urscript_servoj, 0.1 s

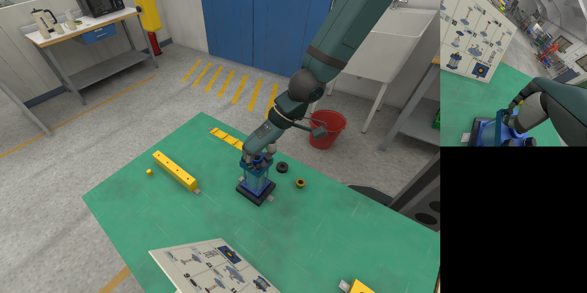R joints -58 69 83 -9 0, 384 556 182, 0 0 -100, 52 85 0, 8, tips 16 30 124, 16 62 126, 7 44 71. Torso joints 937. Base. Camera 184 859 645, 52 -46 -72, -74 -67 -11
servoj([-1.0191, 1.2082, 1.4458, -0.1580, -0.0025])
rq_move(234)
set_thumb([0.016, 0.030, 0.124])
set_index([0.016, 0.062, 0.126])
set_middle([0.007, 0.044, 0.071])
set_torso([0.937])
set_base([0.000, 0.000, 0.0000])

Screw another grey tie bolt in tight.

rq_move(241)
set_thumb([0.004, 0.033, 0.124])
set_index([0.027, 0.059, 0.126])
set_middle([0.007, 0.044, 0.070])
set_base([0.000, 0.000, -0.0003])
